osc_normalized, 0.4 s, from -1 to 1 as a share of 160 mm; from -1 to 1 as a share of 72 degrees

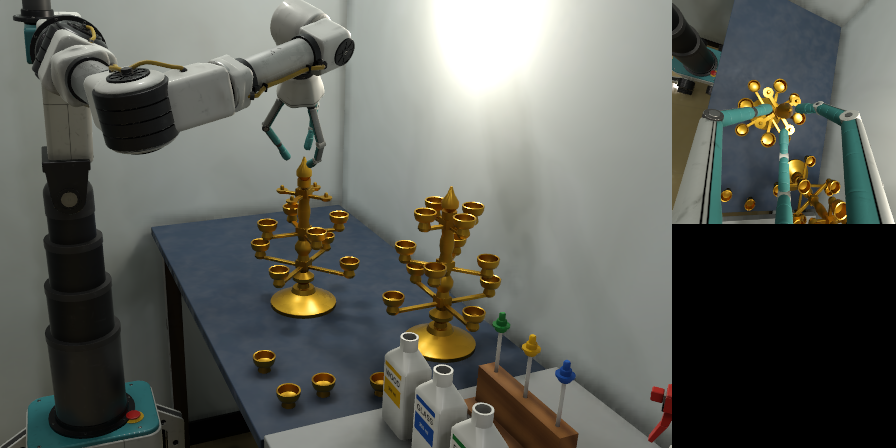R 434 -269 335, 17 45 -88, 97 -25 6, 41, tips 0 -27 200, 23 13 200, -24 13 200. Base. Camera -6 -1597 719, 34 87 -35, 93 -35 2

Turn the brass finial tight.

[0.031, 0.062, 0.019, -0.211, -0.007, 0.272, 0.52, 0.000, 0.000, 0.000, 0.000, 0.000, 0.000, 0.000, 0.000, 0.000, 0.000, 0.000, 0.000]
